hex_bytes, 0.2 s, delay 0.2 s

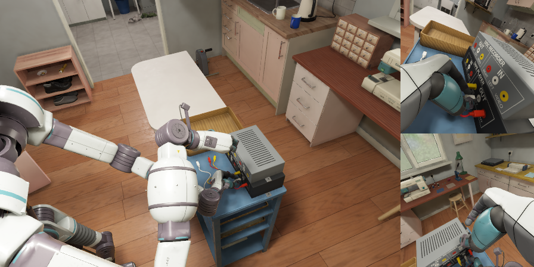R 46 711 653, 28 74 60, 91 0 -42, 12, tips 21 35 153, 23 81 155, 9 54 93. L 95 1056 717, 75 57 32, 42 -4 -91, 0, tips 23 -42 153, 24 -71 155, 9 -55 79. Base. Camera 1113, -5 71 70, 100 7 0

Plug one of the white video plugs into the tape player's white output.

800800800800800800E54800800800800800800800800800800800800800800800FFF80080080080A80C7F5800800800800800800
